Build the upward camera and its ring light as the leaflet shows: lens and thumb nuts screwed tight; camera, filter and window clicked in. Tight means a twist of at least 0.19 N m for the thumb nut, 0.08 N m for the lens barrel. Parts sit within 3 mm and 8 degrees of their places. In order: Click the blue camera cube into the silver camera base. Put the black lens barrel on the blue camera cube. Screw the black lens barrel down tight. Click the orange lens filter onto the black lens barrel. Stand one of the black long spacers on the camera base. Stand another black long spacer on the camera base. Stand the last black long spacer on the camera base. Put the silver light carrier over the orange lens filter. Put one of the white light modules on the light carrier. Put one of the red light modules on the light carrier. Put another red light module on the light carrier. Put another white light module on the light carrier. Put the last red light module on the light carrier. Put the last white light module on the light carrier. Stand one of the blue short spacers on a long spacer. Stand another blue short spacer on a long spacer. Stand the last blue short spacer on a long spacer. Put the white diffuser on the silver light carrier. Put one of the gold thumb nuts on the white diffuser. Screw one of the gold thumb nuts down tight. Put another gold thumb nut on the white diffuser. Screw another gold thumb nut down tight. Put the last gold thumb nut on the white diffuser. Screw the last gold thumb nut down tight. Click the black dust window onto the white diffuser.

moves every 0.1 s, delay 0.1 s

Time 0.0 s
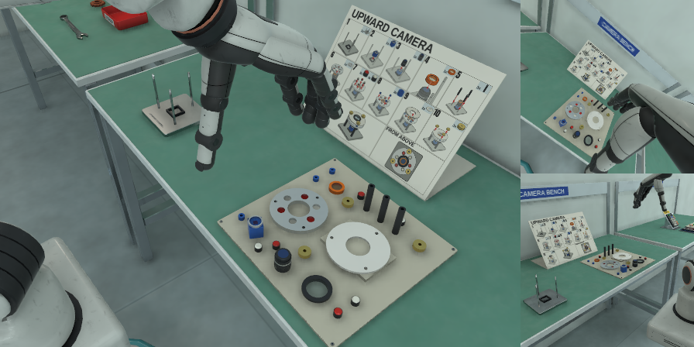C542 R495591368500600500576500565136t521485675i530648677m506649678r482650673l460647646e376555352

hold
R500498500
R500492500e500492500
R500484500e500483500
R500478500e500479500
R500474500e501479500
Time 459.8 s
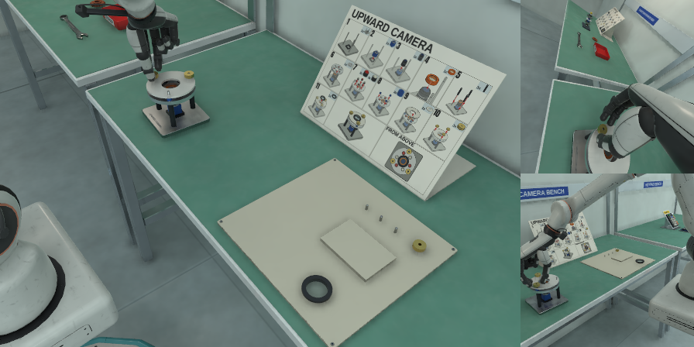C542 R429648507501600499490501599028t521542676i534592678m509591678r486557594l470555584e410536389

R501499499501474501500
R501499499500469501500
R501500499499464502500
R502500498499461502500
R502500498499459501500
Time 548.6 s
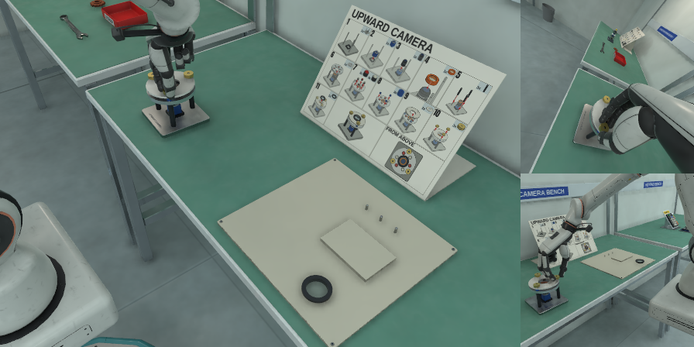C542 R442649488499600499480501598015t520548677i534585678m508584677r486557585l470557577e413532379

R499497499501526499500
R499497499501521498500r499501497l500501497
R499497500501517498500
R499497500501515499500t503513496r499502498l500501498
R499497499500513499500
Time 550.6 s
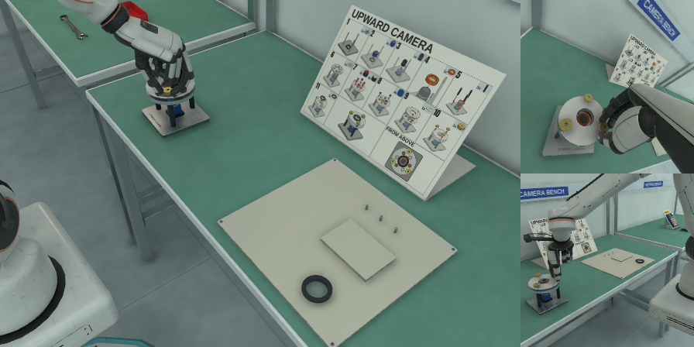C542 R441649488500600501600500494015t521548677i534585678m508585677r486561580l469560572e401537393

R499498501499550500500
R500498501499552501500
R500499501499552501500
R501499500499551501500
R501499499500553501500t502512496i498490497
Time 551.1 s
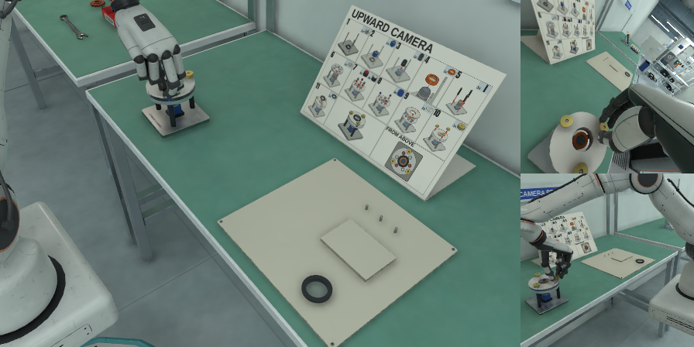C542 R441649489501600500551500414015t522548677i534586678m508585677r486561580l469560572e406557416

R501500498500556501500
R501501497500557501500
R501501497501554501500
R501500497501536502500
R501500498500515502500m500497499
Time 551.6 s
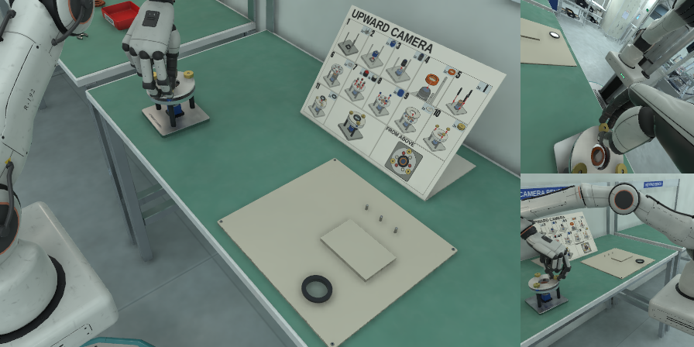C542 R442649489501600500461500408015t520547677i534584678m508583677r486561580l469560572e419571424

R500500498
hold
Rt503512497i499494498
Rt501505499i499498499m500499500
R500500498500499500500t500499500i500501500m500501500
R500498498500483500500t500499500i500501500m500501500
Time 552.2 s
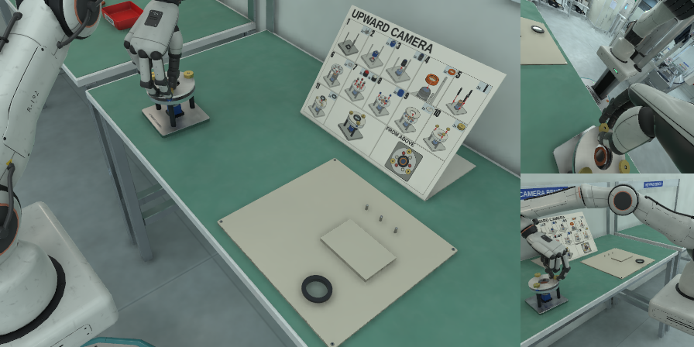C542 R442649489500600500459500409016t520546677i534584678m508584677r486561580l469560572e420571424

R499496499500463500500t500498500i500502500m500502500
R498494500500450500500t500498500i500502500m500502500
R498494499500445499500t500496500i500505500m500504500r500500501l500500501
R498495499500445499500t501497500i500506500m500505500r500500504l500500504
R497496499499446499500i500504500r500497508l501497507
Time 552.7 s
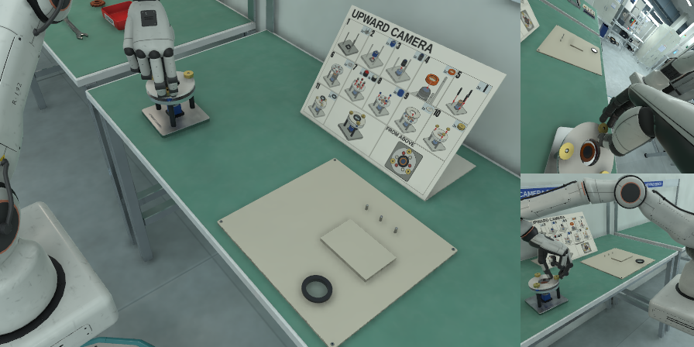C542 R442648489499600501535501406026t520542677i534589678m508589677r486561581l468560573e407558417

R498497499499446498500i500501500r500498505l502496508
R498497498500449498500r500496506
R498497497501449499500r500497505l500500502
R499497497501450500500r500498504l500500503
R500497497501450500500r500500503
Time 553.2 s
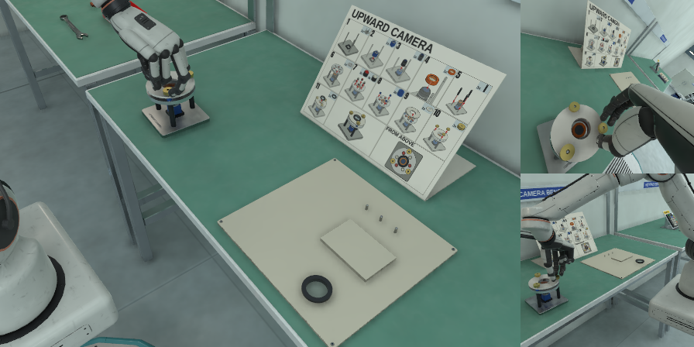C542 R441648488500600499598500479029t521541677i534592678m508591677r486556591l469556582e401539395

R501497497501451499500r500501502
R501497498501454499500
R501497498501457500500l501500501
R501498499501461501500
R502498498502467501500
